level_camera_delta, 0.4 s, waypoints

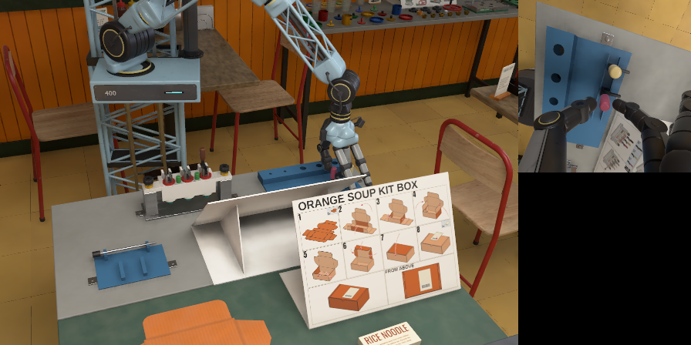R 261 903 1401, 0 100 0, 53 0 -85, 26, tips 0 -26 175, 30 125 157, 0 24 178, -30 124 157. Base. Camera 1786, 2 55 83, 100 -3 0

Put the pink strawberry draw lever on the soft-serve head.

R500500500500500500491t500504500i500500500m500495500r500500500 B500500500
